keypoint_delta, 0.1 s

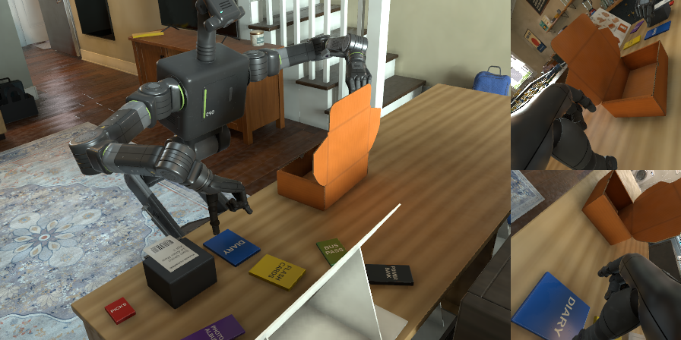R -94 649 943, 22 96 -19, 72 -2 70, 65, tips 15 -8 124, 15 101 125, 6 43 75, -10 40 66, -22 39 60. L 288 557 1445, -3 94 -34, 8 34 94, 49, tips 15 -3 125, 15 -89 125, 6 -44 74, -10 -40 66, -22 -39 59. Base. Camera 728, -3 48 88, 100 6 0

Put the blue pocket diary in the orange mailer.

R490505492493500496500502502t500500500i500501500m500500500r500500500l501500500 L500500500500500499500500499t500500500i500499500m500500500r500500501l500500501 B500500500
